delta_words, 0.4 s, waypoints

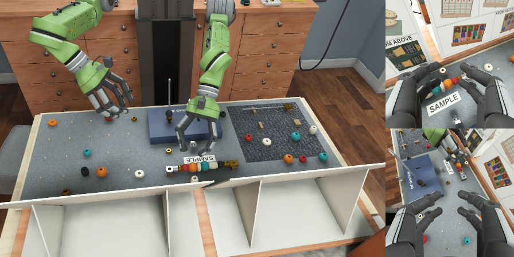R -163 573 641, 64 76 -12, -19 0 -98, 30, tips 18 -23 147, 18 23 147, -18 23 147, -18 -23 147. L 40 646 555, -21 68 -70, -96 -1 28, 35, tips 18 26 147, 18 -26 147, -18 -25 147, -18 25 147. Base. Camera 757, 4 71 70, 100 -6 0

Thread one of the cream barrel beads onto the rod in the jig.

R right 0 close 1t500499500i500500500m500500500r500500500 L right 9 down 19 near 50 tipaway 2 ccw 15 tipright 1t500501500i500500500m500499500r500500500 B500500500
